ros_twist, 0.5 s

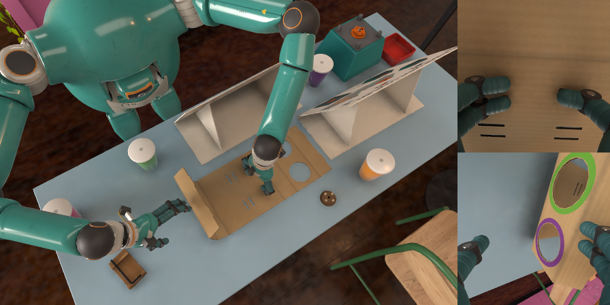R 552 -78 875, -3 60 -80, -34 75 58, 102, tips 0 -60 146, 12 59 147, -12 59 147. L 522 208 762, 0 -4 -100, 100 5 0, 46, tips 0 32 129, 12 -30 130, -12 -31 131. Base. Camera 786 -31 1706, -38 20 -90, 48 88 -1

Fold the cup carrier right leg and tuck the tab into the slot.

right_twist: {linear: {x: -0.004, y: 0.004, z: 0.013}, angular: {x: 0.03, y: 0.04, z: -0.05}}
right_gripper: {position: 0.102}
right_thumb: {thumb_x: 0.000, thumb_y: 0.000, thumb_z: 0.000}
right_index: {index_x: 0.000, index_y: 0.000, index_z: 0.000}
right_middle: {middle_x: 0.000, middle_y: 0.000, middle_z: 0.000}
left_twist: {linear: {x: 0.000, y: 0.000, z: 0.000}, angular: {x: 0.00, y: 0.00, z: 0.00}}
left_gripper: {position: 0.050}
left_thumb: {thumb_x: 0.000, thumb_y: -0.002, thumb_z: 0.001}
left_index: {index_x: 0.000, index_y: 0.000, index_z: 0.002}
left_middle: {middle_x: 0.000, middle_y: 0.000, middle_z: 0.000}
cmd_vel: {linear: {x: 0.000, y: 0.000}, angular: {z: 0.000}}
